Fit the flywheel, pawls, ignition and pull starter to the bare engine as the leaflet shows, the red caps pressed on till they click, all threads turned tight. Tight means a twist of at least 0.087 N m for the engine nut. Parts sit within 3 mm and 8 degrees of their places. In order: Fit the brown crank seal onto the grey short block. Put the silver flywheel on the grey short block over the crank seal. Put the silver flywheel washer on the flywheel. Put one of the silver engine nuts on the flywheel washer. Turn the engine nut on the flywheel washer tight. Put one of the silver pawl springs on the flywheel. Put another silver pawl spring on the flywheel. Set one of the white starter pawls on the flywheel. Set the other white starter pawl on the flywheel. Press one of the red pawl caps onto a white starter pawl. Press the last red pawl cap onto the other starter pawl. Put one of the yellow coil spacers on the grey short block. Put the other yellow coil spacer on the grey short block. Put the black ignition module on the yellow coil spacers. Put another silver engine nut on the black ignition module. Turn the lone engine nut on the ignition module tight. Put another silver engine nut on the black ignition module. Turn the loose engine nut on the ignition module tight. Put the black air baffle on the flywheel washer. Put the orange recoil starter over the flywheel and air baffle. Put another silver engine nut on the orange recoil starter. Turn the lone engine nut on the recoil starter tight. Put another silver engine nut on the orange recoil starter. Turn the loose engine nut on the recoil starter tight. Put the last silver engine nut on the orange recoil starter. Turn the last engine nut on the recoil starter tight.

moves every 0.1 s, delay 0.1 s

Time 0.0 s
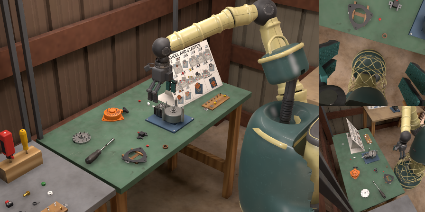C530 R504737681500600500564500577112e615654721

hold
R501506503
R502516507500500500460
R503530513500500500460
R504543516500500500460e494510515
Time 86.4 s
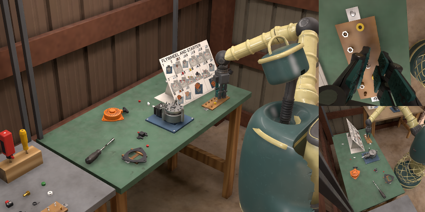C530 R590808814501600500541500409019e685691769

R500499499500470501500
R499500499500465501500e513517507
R499499499500464500500
R499499499500463500500e510516507
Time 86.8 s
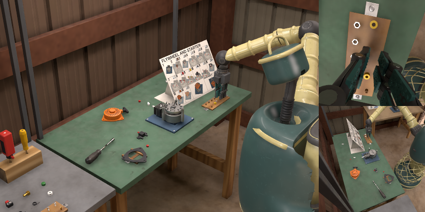C530 R590807814500600500575500434019e690697772

R499499499500463500500
R500500499500464500500e509516506
R499500498500464500500
R499499498500463500500e508514505
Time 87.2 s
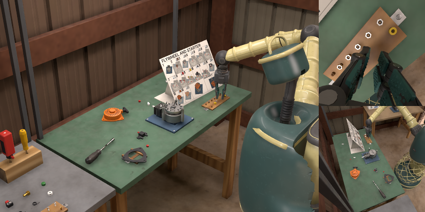C530 R590807814500600500599500484019e694704775

R499499499500463500500
R499500498500463500500e506513504
R500500498500463500500
R499499498500463500500
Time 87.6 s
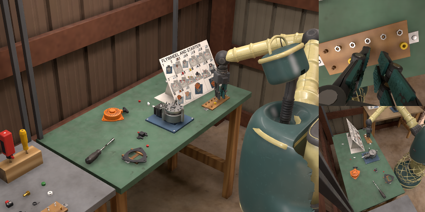C530 R589807814500600500592500540019e697710777

R499499498500463500500e505511504
R499500498500464500500
R500500499500464500500
R499499498500463500500e505511503
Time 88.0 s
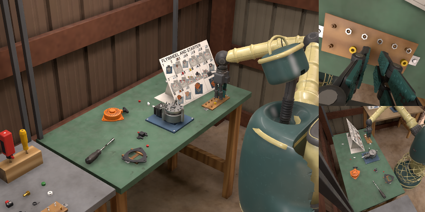C530 R589807813500600501556500583019e699714778

R499499498500463500500
R500500498500463500500
R500500498499463500500e504509502
R500500498499463500500
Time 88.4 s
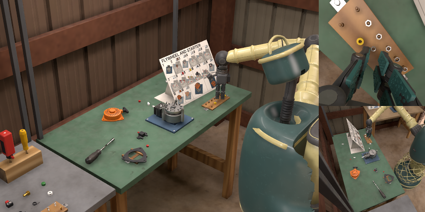C530 R589807813500600501503499600019e701718779

R500500498500463501500
R499499498500464501500e504509502
R499499498500463500500
R500500498500463500500
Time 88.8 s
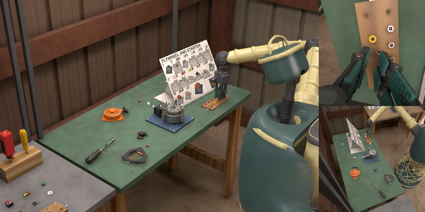C530 R589807812499600500449500586019e702722780

R500500498500463500500
R501499498500463500500e504507501
R500499498500464500500
R500500498500464500500
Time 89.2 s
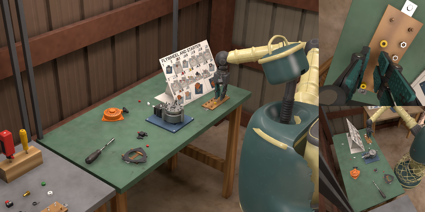C530 R590807811500600500410500544019e703724780

R500499498500463500500e504507501
R501499498500463500500
R501500499500463501500
R500500499500463501500
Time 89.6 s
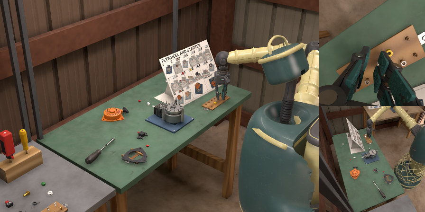C530 R590807811500600500401500490019e704727781

R500500498500463500500e501505501
R500500498500464500500
R500500499500464500500
R500500499500467500500e501505501
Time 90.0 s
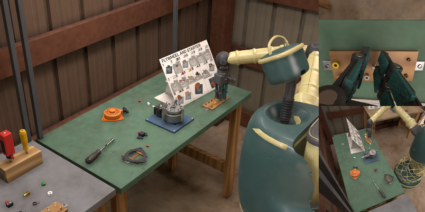C530 R590807810500600500422500438019e705729781

R500500498500472500500
R500500499500480500500
R500500500500486500500
R500500500500493500500
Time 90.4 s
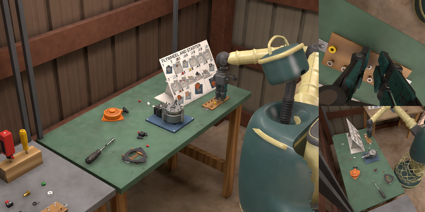C530 R590808810500600500454500411019e705730781

R500499499500498500500
R500499499
hold
R499500500
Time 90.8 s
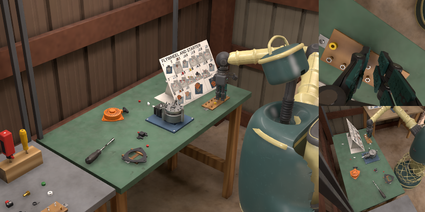C530 R590808810500600500460500408019e705730781

R497504501
R495509502501501500500
R497512501
R499511500
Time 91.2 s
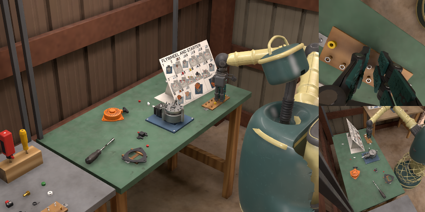C530 R589810811500600500459500409019e704730782

R500506499
R500502499
R500501499
hold
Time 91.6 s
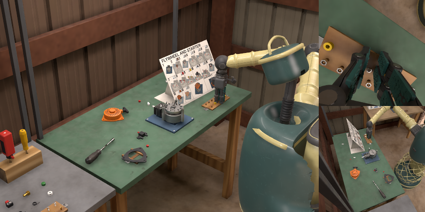C530 R589813811500600500459500409019e703730782

R500500500500500500481
hold
hold
hold
